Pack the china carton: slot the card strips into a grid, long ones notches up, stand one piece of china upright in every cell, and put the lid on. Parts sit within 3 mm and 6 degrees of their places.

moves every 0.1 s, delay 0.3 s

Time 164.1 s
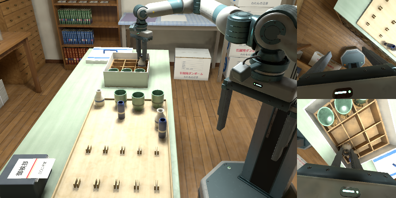C532 R494638583500600500425500566028e576562603 L562597360501600499432501573128e630555315

hold
hold
hold
R502499500500500500514
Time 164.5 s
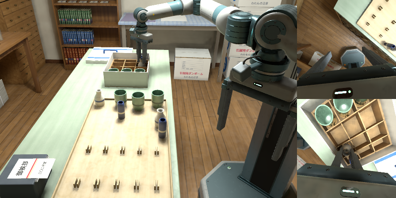C532 R494641583500600500425500566028e576564603 L562596360501600499432501573128e630555315

R502499500500500500504
hold
hold
hold
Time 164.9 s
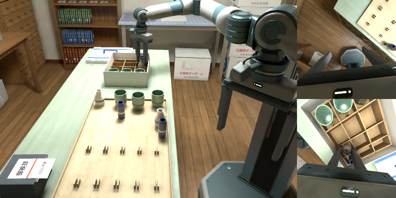C532 R494641583500600500425500566042e576564603 L562596360501600499432501573128e630555315

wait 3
R501493500
R501486500
R501475500
R502468496
R503468478e496494499
